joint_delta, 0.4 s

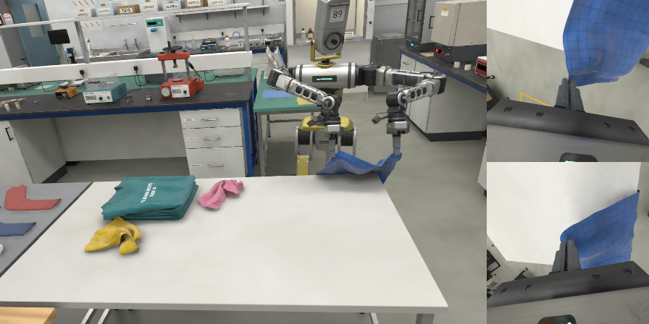R joints 102 -3 -112 66 93 -64 149, 553 67 961, 34 6 -94, -92 -17 -34, 2. L joints 86 62 -88 103 72 -77 -36, 508 312 961, 34 6 -94, -92 -17 -34, 2. Torso joints 418. Base. Camera 1900 124 1571, -86 -28 -42, -27 96 -8

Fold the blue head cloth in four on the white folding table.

R481485495457477524488501 L487486498472468533497498 B500500500
